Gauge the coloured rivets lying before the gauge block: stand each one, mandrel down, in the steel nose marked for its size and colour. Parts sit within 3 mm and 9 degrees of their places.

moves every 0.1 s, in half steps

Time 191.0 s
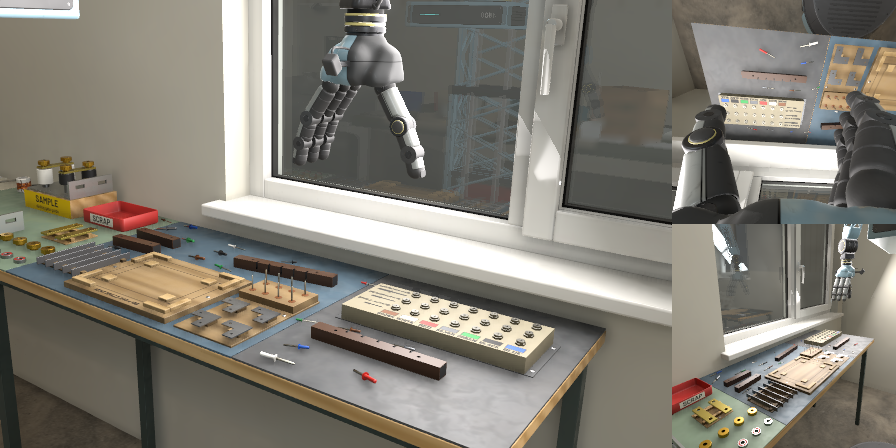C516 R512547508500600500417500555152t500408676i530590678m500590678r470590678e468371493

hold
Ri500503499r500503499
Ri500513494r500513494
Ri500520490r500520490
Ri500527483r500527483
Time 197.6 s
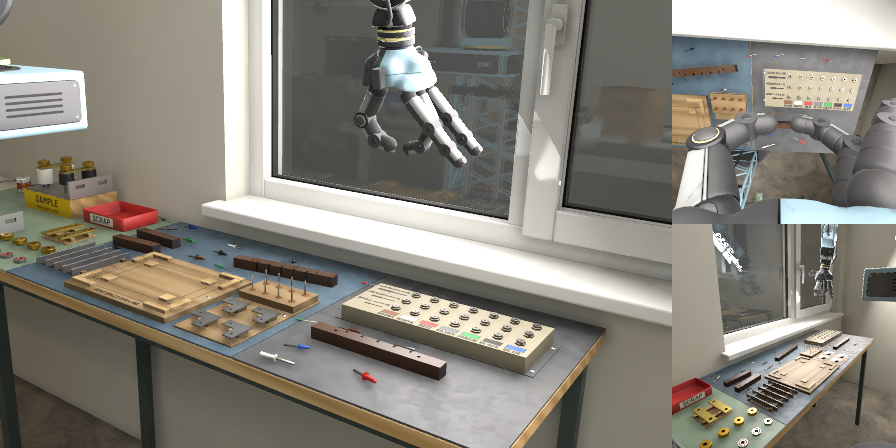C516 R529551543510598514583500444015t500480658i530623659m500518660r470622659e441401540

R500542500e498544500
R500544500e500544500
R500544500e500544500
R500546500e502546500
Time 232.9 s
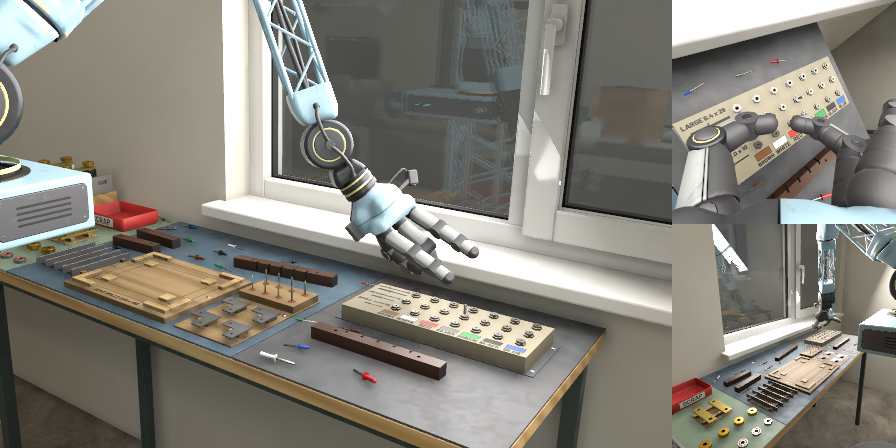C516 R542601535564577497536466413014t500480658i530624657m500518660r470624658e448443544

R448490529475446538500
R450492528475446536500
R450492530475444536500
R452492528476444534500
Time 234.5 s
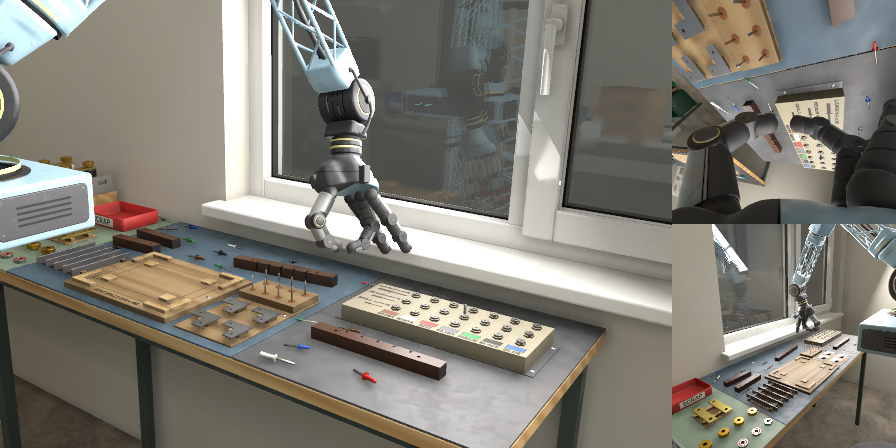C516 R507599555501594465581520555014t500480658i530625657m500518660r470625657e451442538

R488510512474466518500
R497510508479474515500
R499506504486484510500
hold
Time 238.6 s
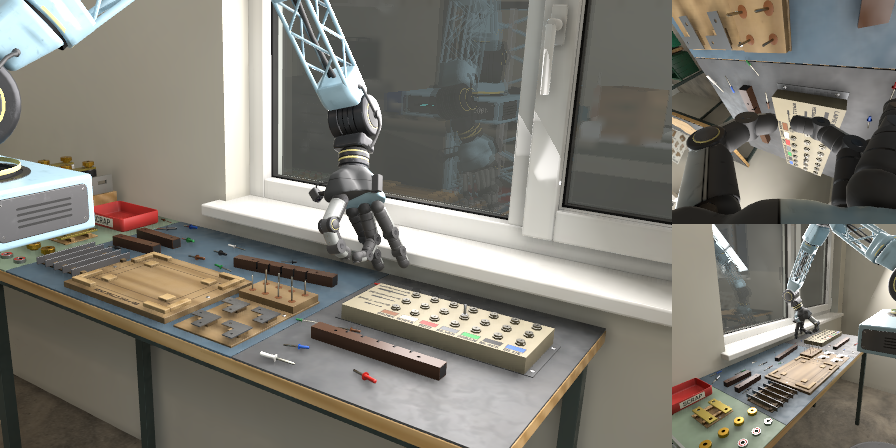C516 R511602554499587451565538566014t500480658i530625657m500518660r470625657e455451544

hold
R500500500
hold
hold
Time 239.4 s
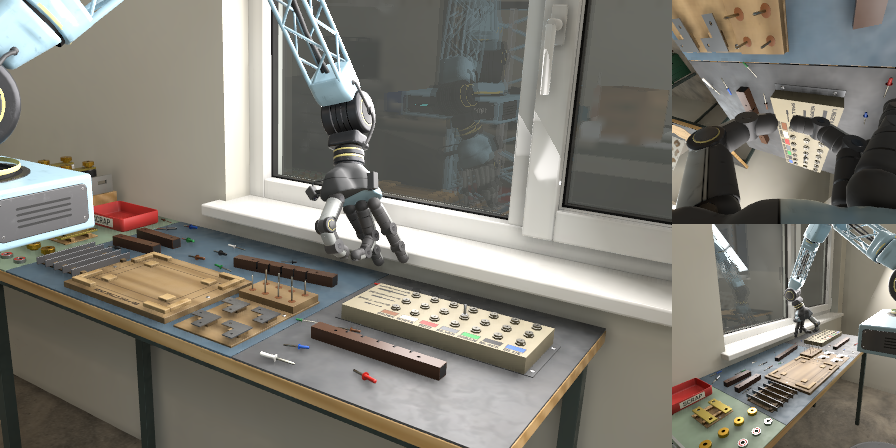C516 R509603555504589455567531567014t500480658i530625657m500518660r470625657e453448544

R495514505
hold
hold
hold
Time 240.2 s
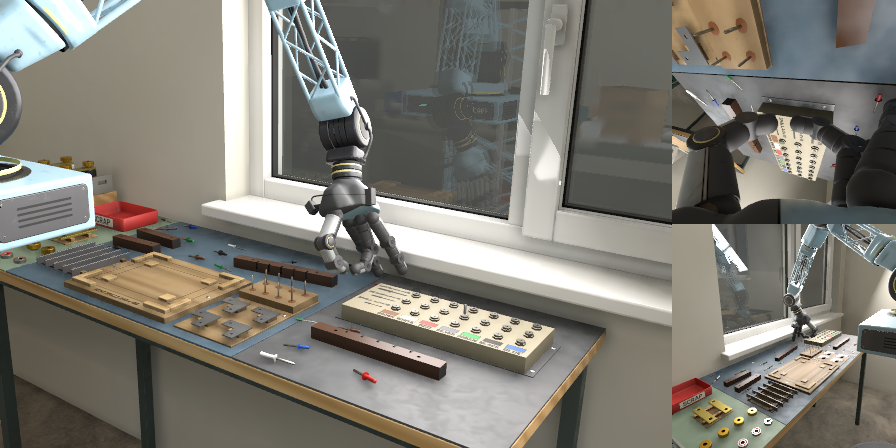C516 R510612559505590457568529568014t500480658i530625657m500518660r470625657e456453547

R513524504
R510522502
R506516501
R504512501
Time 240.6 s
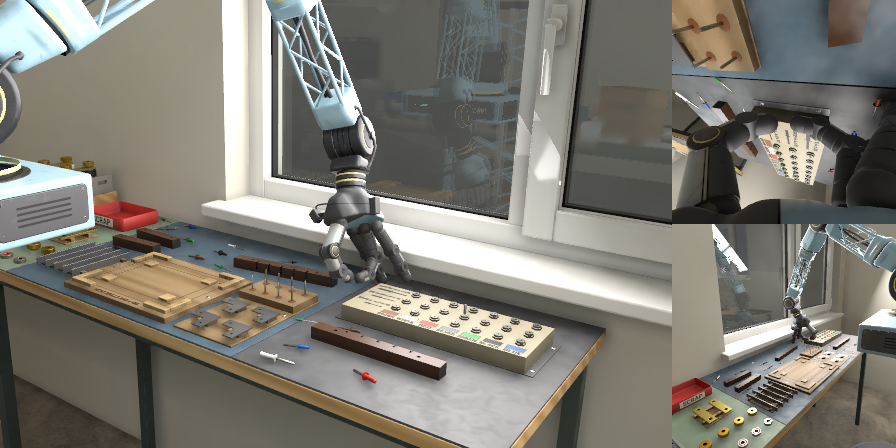C516 R512616559505590457568528568014t500480658i530625657m500518660r470625657e458457549

hold
R500506500500500500500
hold
hold
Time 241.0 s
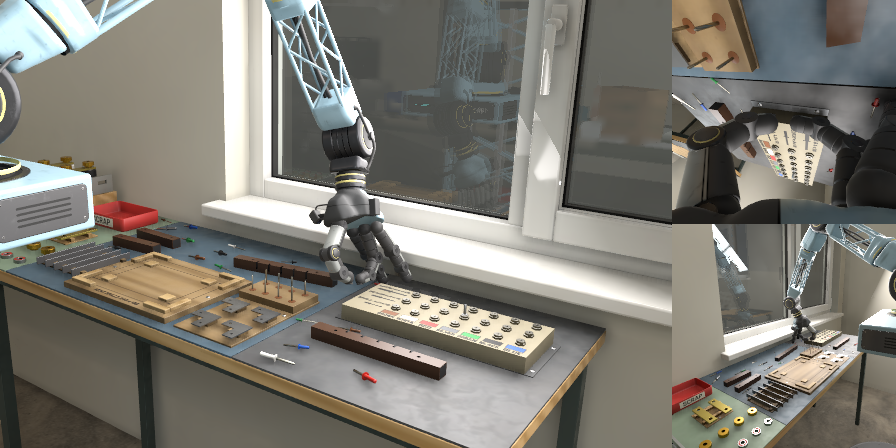C516 R512616559506591459568527568014t500480658i530625657m500518660r470625657e458457548

hold
R497498495
R496494491
R493496484
R489498482
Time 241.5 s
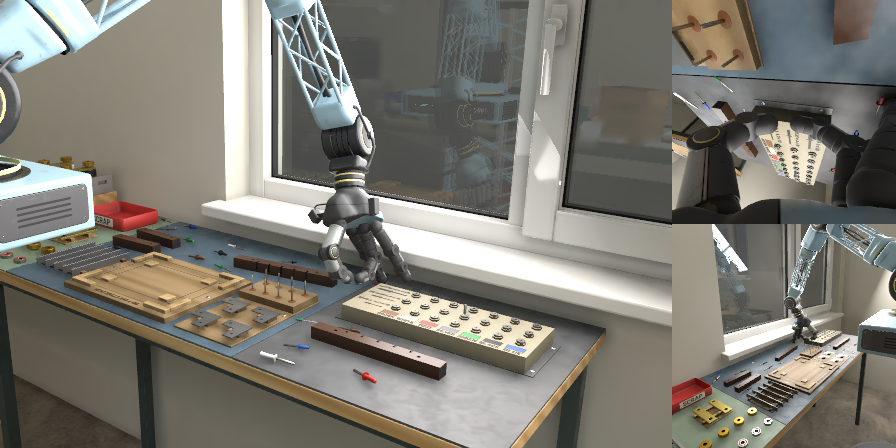C516 R512616557506591458568527568014t500480658i530625656m500518660r470625657e457456548

R489500482
R491498480
R494500479
R496500477
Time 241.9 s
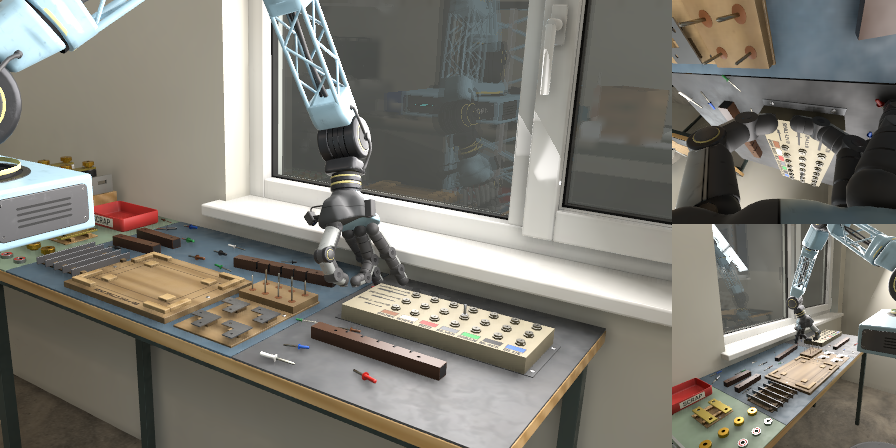C516 R510616553506590458568528568014t500480658i530625656m500518660r470625657e457454547

R498500477
R502500478
R504500480
R505500483
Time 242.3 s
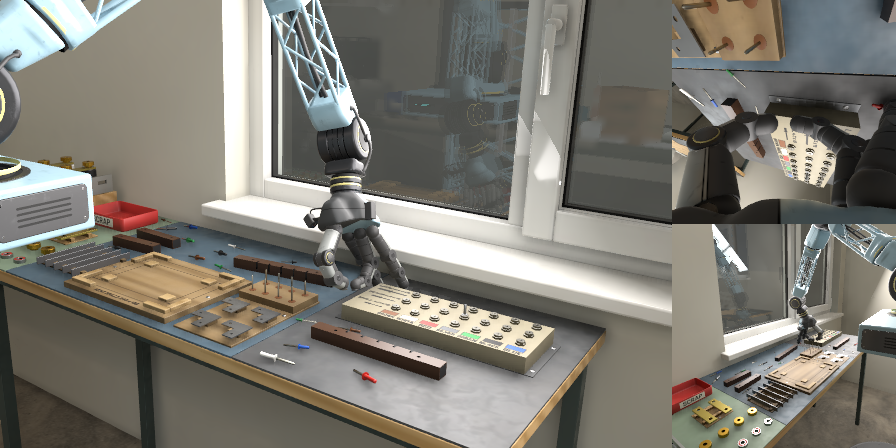C516 R510616549506590458568528568014t500480658i530625656m500518660r470625657e457453545

R504500487i500499501
R504500489
R503500494
R501498496
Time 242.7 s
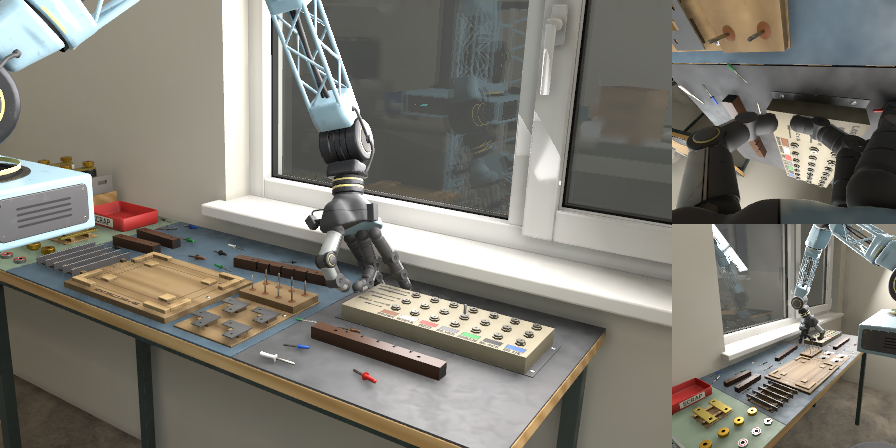C516 R511616547506590458568528568014t500480658i530625657m500518660r470625657e458453544

R494488499
R486476500
R487468494
R491464484
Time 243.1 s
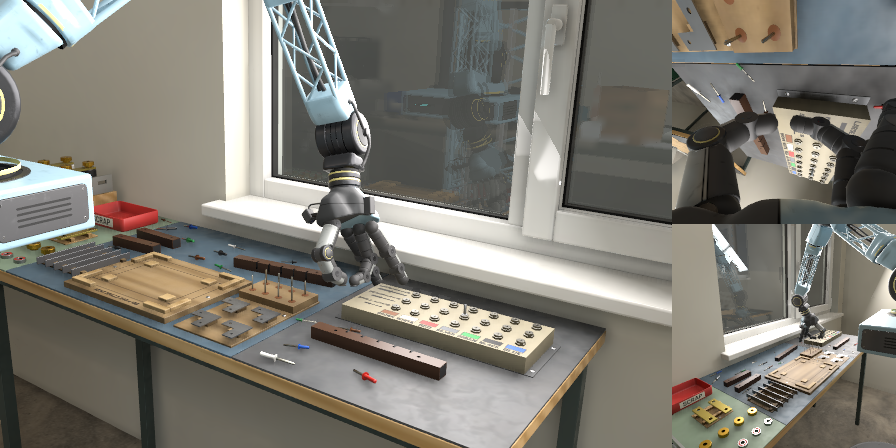C516 R509612546506590458568528568014t500480658i530624657m500518660r470625657e455450543

R496466479e490470474
R496466479
R496478487
hold
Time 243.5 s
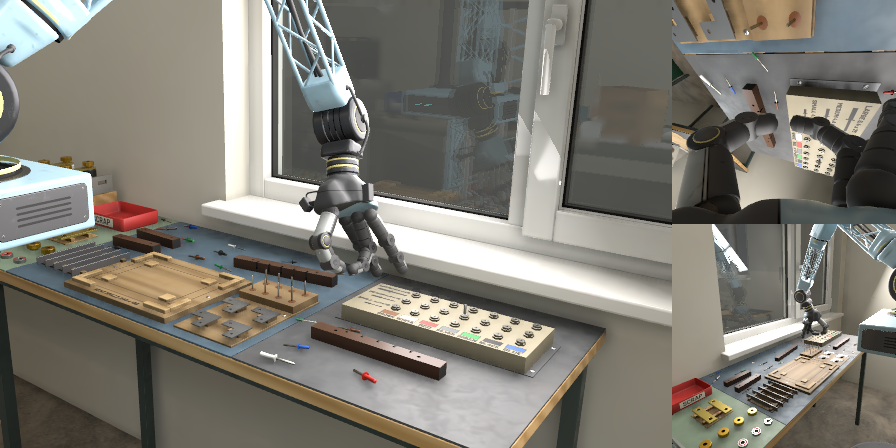C516 R508605543506590458568527568014t500480658i530624657m500518660r470625657e453444539

hold
hold
hold
R500496500501490506500
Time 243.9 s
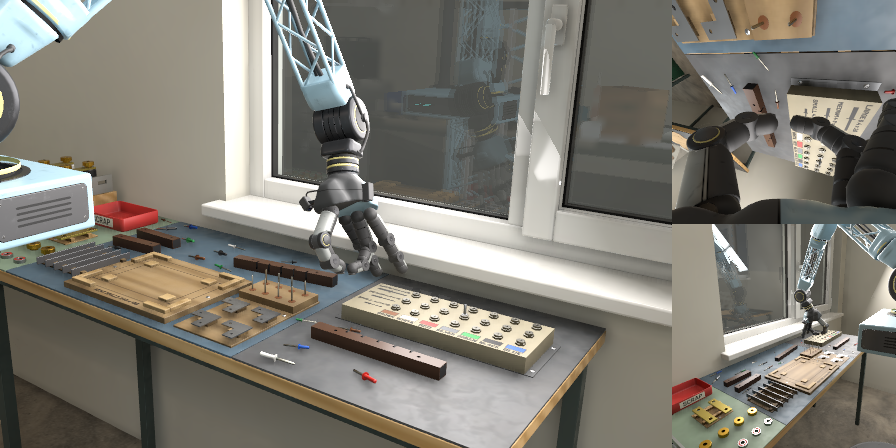C516 R508605543506590458568528568014t500480658i530624657m500518660r470625657e453444539

R500494500503480515500
R504492503506468521500
R504492509510460526500
R508494514513450531500
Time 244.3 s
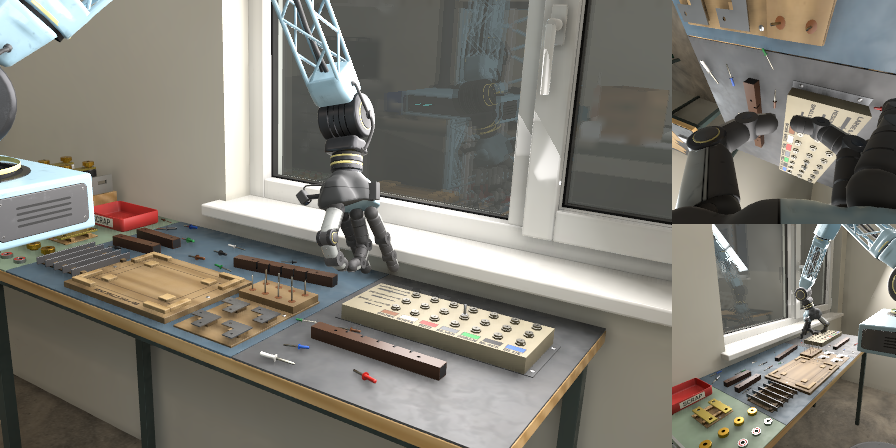C516 R508604543502592462548533581014t500480658i530624657m500518660r470625657e457443532

R511496516514446533500
R515498517517444531500
R517500521517442529500
R517502521519442528500
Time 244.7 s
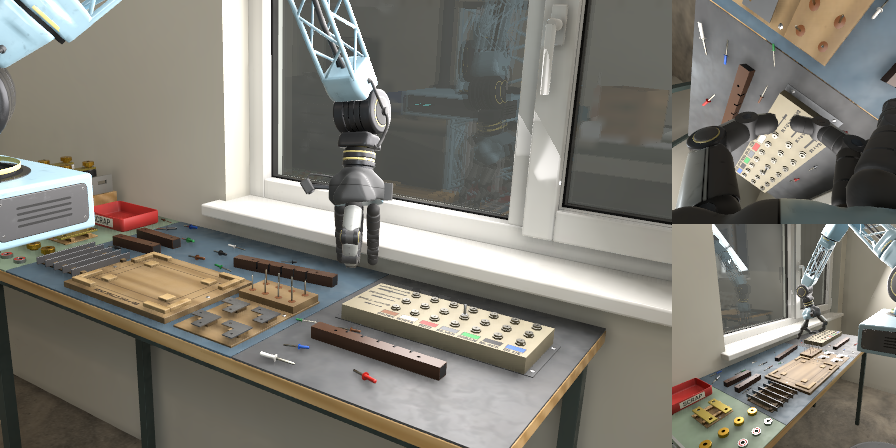C516 R511603547495595471506530595014t500480658i530624657m500518660r470625657e464445519

R518504522522442526500e543526428
R520504522524442523500
R520504524525440521500
R521506528525440519500
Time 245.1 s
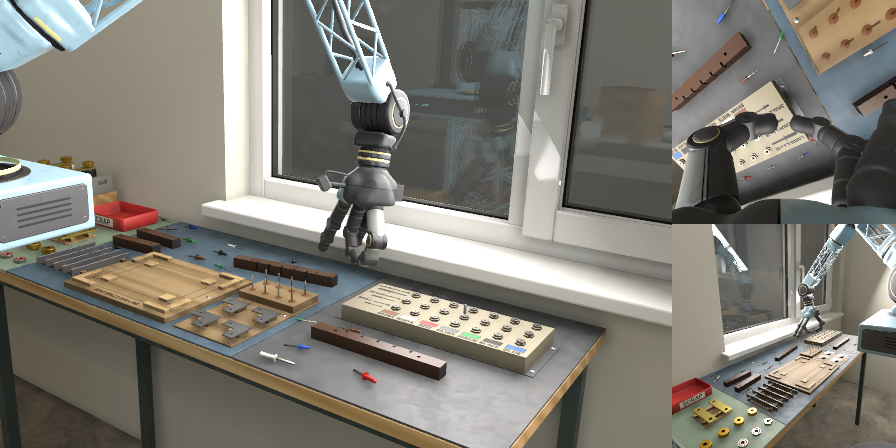C516 R515604552489598482462513592014t500480658i530624657m500518660r470625657e472450506

R521508528525440517500
R523510529528440515500
R525510531528440511500
R527514533529440509500
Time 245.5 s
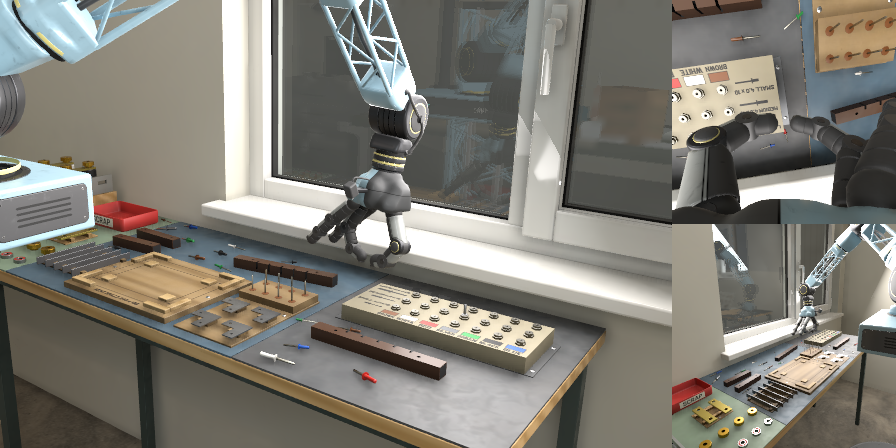C516 R519606558483598494427492568014t500480658i530624657m500518660r470625657e480459495

R530514536530442505500
R535520545524454502500e537564466
R538526549518468499500
R533534544511484498500
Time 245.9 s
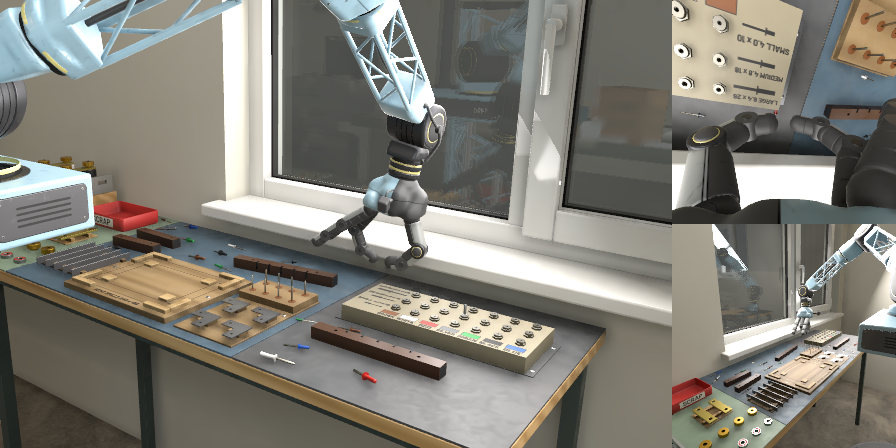C516 R526610567481598504409481538014t500480658i530624657m500518660r470625657e487472488

R523532531
R511520516
R505508507500500498500
hold
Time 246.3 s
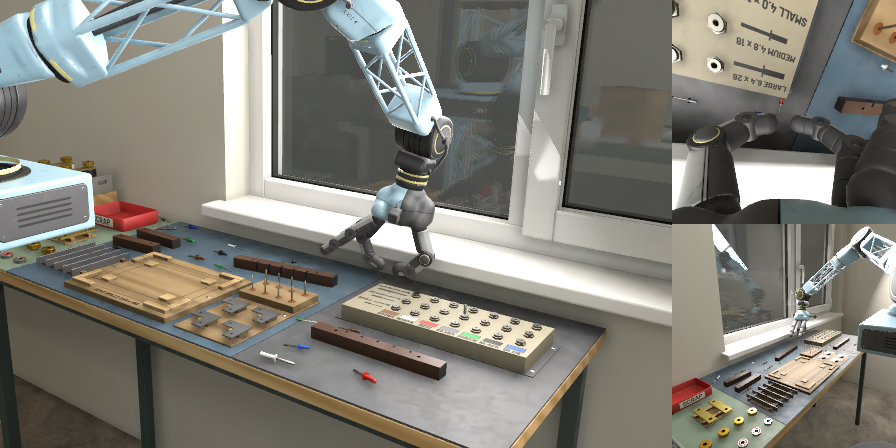C516 R529614571482598505408481535014t500480658i530624657m500518660r470625657e490477491

hold
hold
R491522494
R482544489
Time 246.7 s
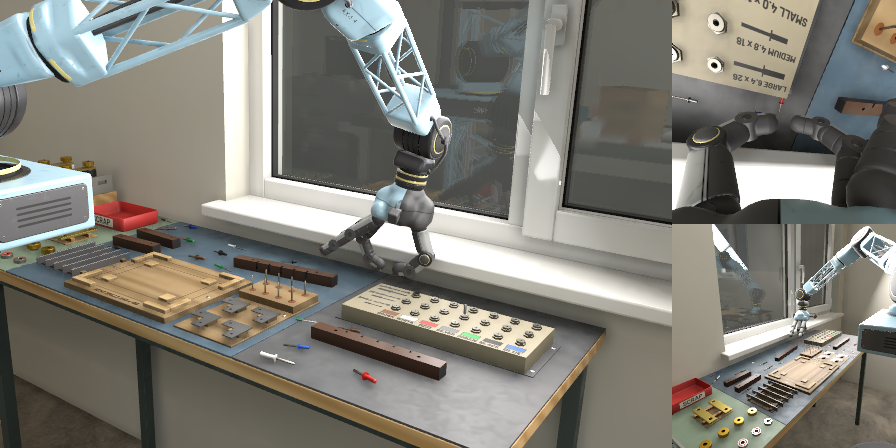C516 R529615571482598505408481535014t500480658i530624657m500518660r470625657e490477491

R484550489
R494536497
R498526500
R500520500
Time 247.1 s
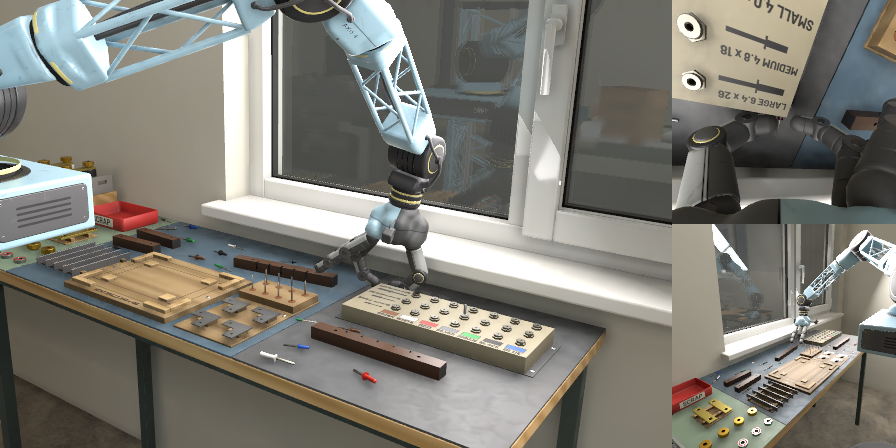C516 R527624570482598505408481535014t500480658i530624657m500518660r470625657e491481492

R500514498
R500512500
hold
Rt500499501
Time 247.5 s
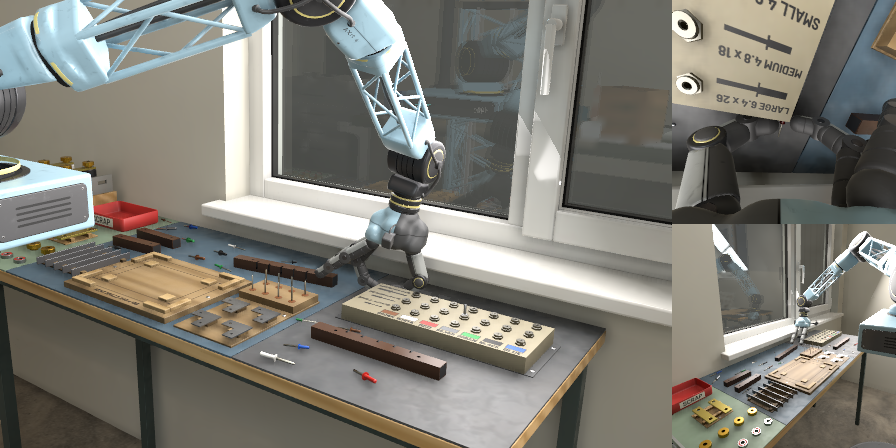C516 R527625570483598505408482535013t500481657i530624657m500518660r470625657e491482493

hold
Rt500498502
hold
Rt500502502m500496500
R498504500t500504501m500495500
Rm500495500
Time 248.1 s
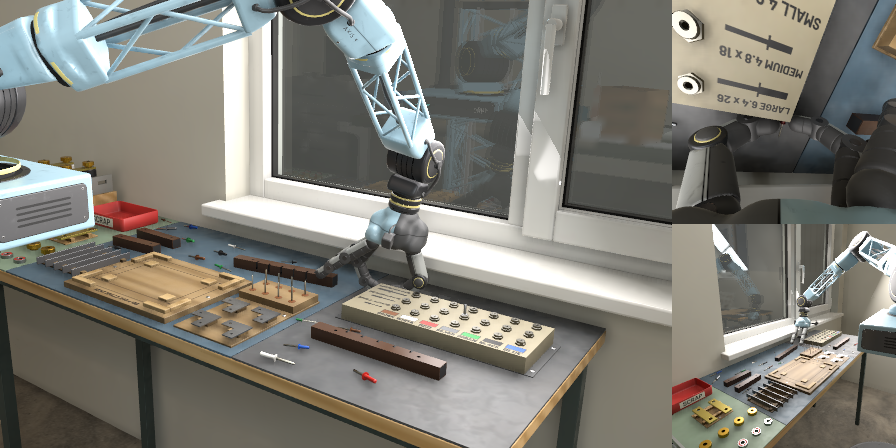C516 R527625570483598505408482535009t500483657i530624657m500515660r470625657e491482493

R498504502t500503501m500495500
Rt500503501m500495500
R498504502t500503501m500495500
Rt500503501m500496500
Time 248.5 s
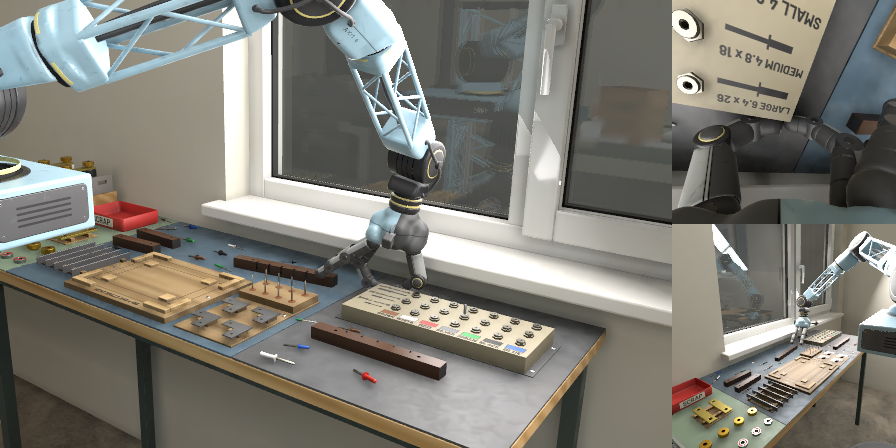C516 R527625570483598505408482535000t500486657i530624657m500510661r470625657e491482493

Rt500499500m500498498
Rt500501499i500497503m500495496r500496503
Rt500502498i500493506m500492495r500493506
Rt500503498i500493506r500492506
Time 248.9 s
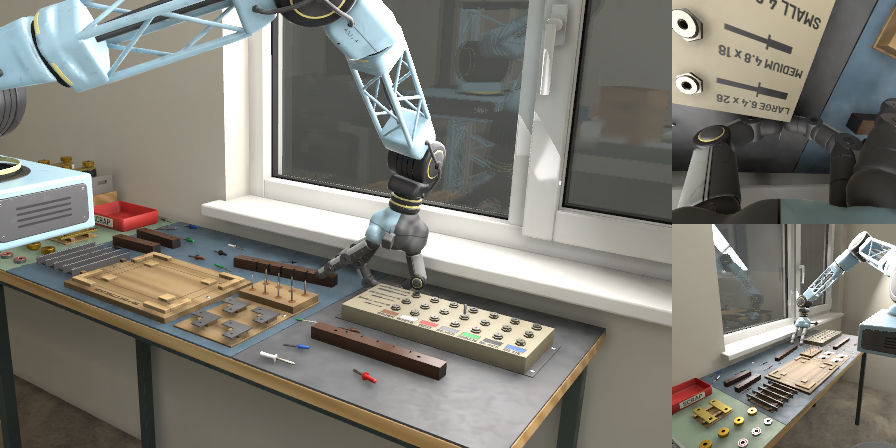C516 R527625570482598505408482535000t500486657i530622660m500509660r470621660e491482493

Rt500504498i500492506r500492506
R498500500i500492506r500492506
R498494500i500492506r500492505
R498484500i500492505r500492505
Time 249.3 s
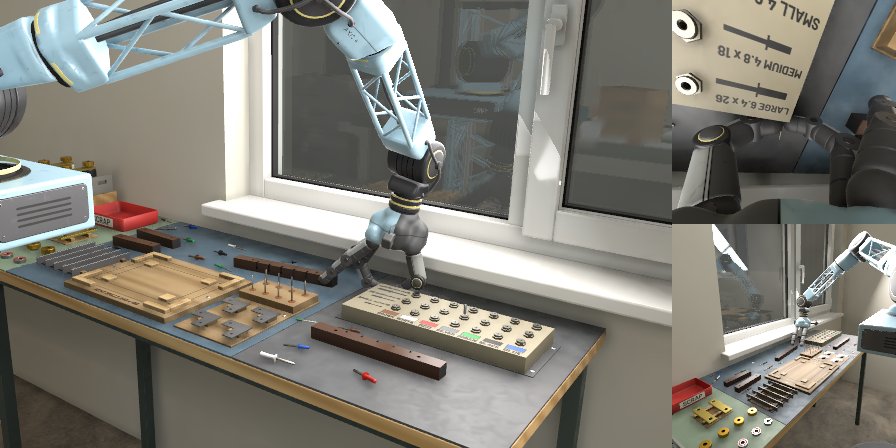C516 R527625570482598505408482535000t500486657i530612667m500509660r470611667e491482492

R500472500i500493505r500492505
R500474500i500494503r500492505
R500486500i500496502r500492504
Ri500499500r500491504
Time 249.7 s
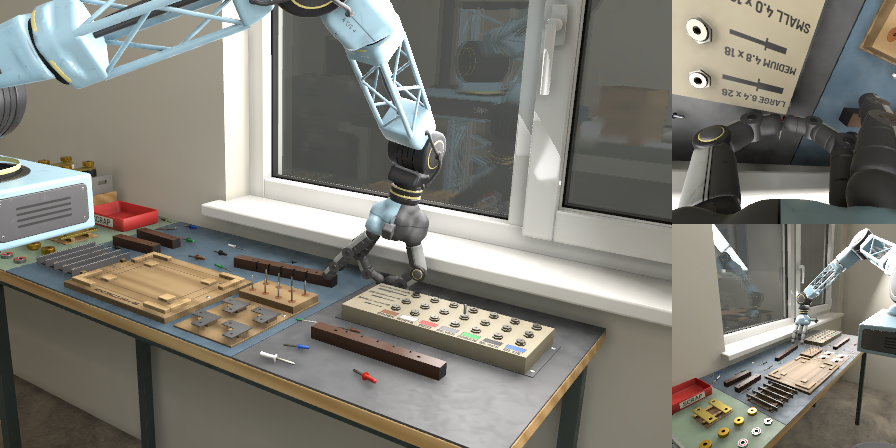C516 R527621570482598505408482535000t500486657i530603673m500509660r470601673e490479492

Ri500496502r500493503
hold
R500496500i500495502
R503476494498498498500
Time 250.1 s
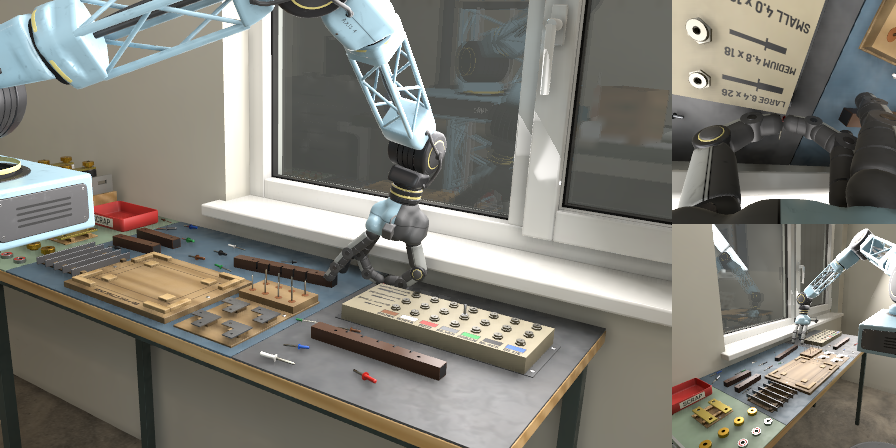C516 R527621570482598505408481535000t500486657i530599674m500509660r470595676e490479492

R509452485497498493500i500496501
R518430467498500489500
R530424448498508489500
R531438441502526490500e468440450
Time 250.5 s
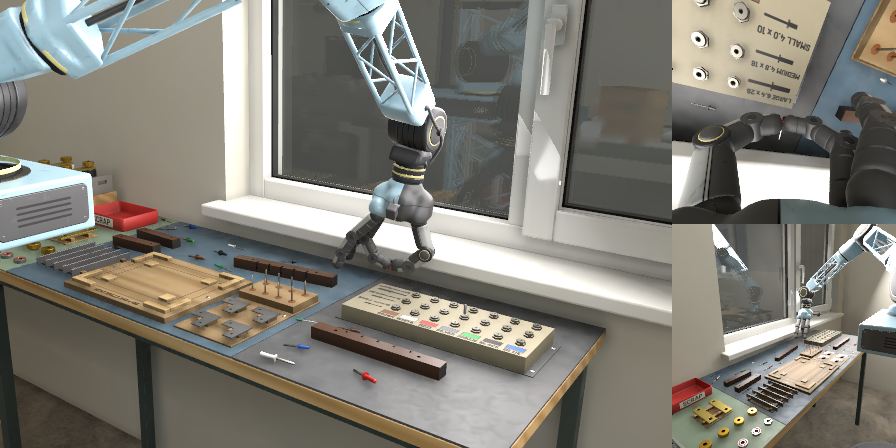C516 R530609564488599504408487536000t500486657i530595676m500509660r470595676e485468488

R528456446508546489500
R520474457514558490500
R517480464518564491500
R514486468519564493500
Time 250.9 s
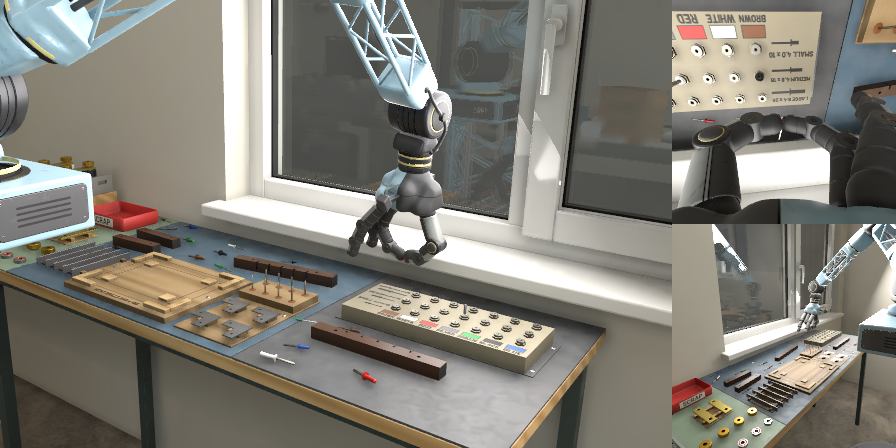C516 R535602555497599513422490562000t500486657i530595676m500509660r470595676e479458479

R516488468519564495500
R513488472521564498500
R513490474523564498500
R511492473525564498500
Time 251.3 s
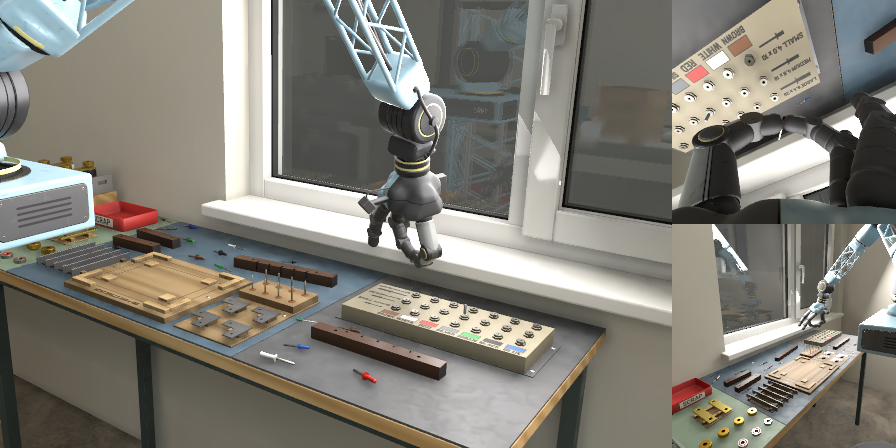C516 R538600550509596525457480588000t500486657i530595676m500509660r470595676e473451474

R511494473524564500500
R510494475526562501500
R509494475526562503500
R508496477528560503500
